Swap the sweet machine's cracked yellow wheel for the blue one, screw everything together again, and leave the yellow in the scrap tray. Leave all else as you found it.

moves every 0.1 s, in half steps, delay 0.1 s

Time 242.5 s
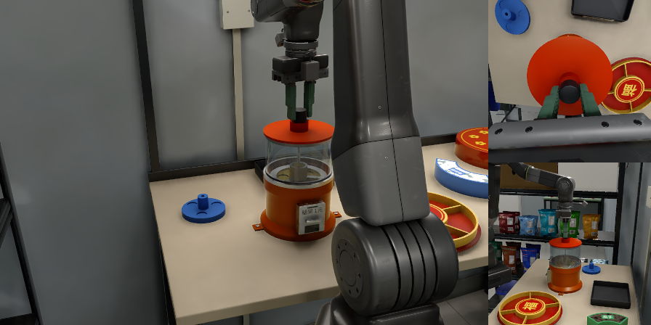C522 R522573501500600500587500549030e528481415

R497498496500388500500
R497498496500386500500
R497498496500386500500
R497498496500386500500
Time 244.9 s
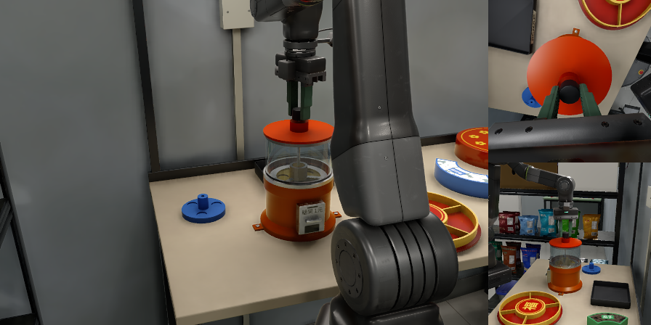C522 R522573501500600500563500423030e528481415

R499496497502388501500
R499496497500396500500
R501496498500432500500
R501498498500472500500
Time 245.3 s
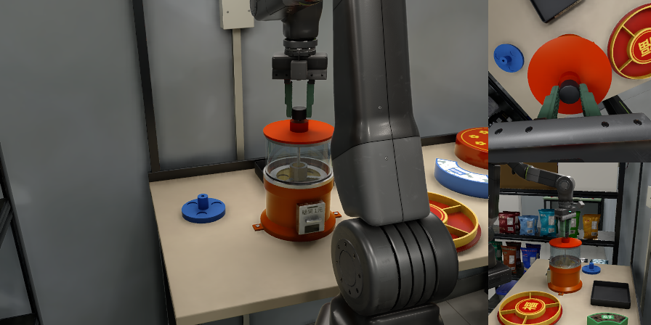C522 R522572501500600500600500493030e528481415

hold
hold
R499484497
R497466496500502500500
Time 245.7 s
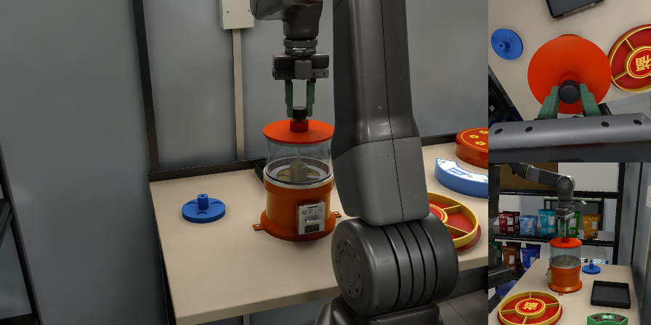C522 R522572501500600500600500505030e528481415

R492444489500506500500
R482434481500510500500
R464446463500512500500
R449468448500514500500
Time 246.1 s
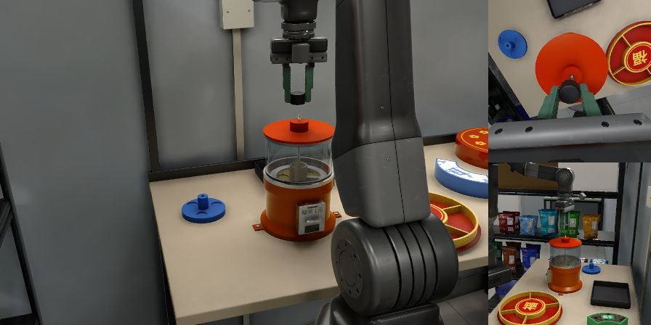C522 R520562499500600500600500501031e529479410

R443506443500518500500
R445538443500520500500
R448562447499522502500
R449574448499524502500
